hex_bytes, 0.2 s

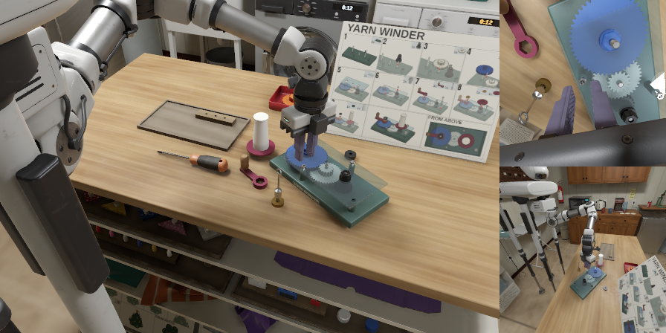R 116 549 699, 0 100 0, 86 0 52, 21. Base. Camera 1470, -1 64 77, 100 1 0

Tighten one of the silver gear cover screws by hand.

8017FC8348017FA563CF9800800800
